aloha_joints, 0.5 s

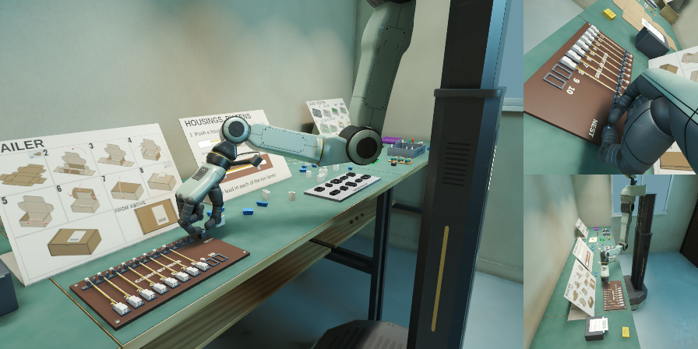R joints -46 4 101 20 -73 -33, 368 415 805, 0 0 -100, 20 98 0, 2, tips 22 41 129, 24 72 131, 8 53 84, -13 50 75. Torso joints 674. Base. Camera -208 944 1157, 57 -77 -26, -81 -59 -2
[-0.797, 0.066, 1.758, 0.351, -1.274, -0.583, 0.02, 0.022, 0.041, 0.129, 0.024, 0.072, 0.131, 0.008, 0.053, 0.084, -0.013, 0.050, 0.075, 0.674, 0.000, 0.000, 0.000]

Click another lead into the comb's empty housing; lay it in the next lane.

[-0.801, 0.121, 1.939, 0.327, -1.502, -0.499, 0.01, 0.022, 0.041, 0.129, 0.024, 0.072, 0.131, 0.008, 0.053, 0.089, -0.013, 0.049, 0.080, 0.674, 0.000, 0.000, -0.001]
